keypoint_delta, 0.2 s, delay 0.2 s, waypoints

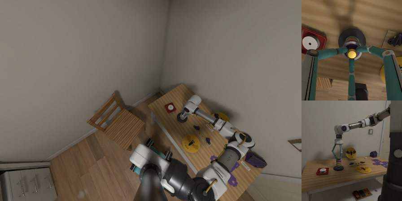R 326 1099 388, 0 100 0, 28 0 -96, 26, tips 0 -19 199, 17 10 200, -17 9 200. Base. Camera 1213, 0 90 44, 100 0 0

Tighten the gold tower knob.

R499500500513500486491500514t500504500i499499500m501500500 B500500500
